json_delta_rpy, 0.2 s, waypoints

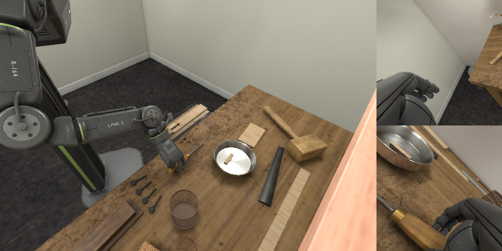R 371 -473 931, 0 -1 -100, 47 -88 1, 22, tips 12 23 104, 20 57 105, 6 58 105, -8 34 48, -18 34 43. L 440 -25 1468, 0 0 -100, -100 0 0, 81, tips 13 10 103, 18 -89 104, 3 -90 105, -11 -90 102, -24 -88 86. Camera 298 -830 1518, 22 65 -73, 95 -31 1

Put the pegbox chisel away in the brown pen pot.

{"right": {"position": {"x": -12.9, "y": -25.8, "z": 59.8}, "rotation": {"roll": -14.4, "pitch": 0.7, "yaw": 2.3}, "grip": 0.10, "thumb": {"thumb_x": 3.5, "thumb_y": 30.4, "thumb_z": -13.1}, "index": {"index_x": -2.3, "index_y": -16.8, "index_z": -5.4}, "middle": {"middle_x": -0.8, "middle_y": -15.0, "middle_z": -6.0}, "ring": {"ring_x": -0.1, "ring_y": 0.1, "ring_z": -0.2}, "little": {"little_x": 0.3, "little_y": 0.0, "little_z": 0.0}}, "left": {"position": {"x": -0.4, "y": -0.6, "z": -0.3}, "rotation": {"roll": 0.0, "pitch": -0.1, "yaw": 0.0}}}
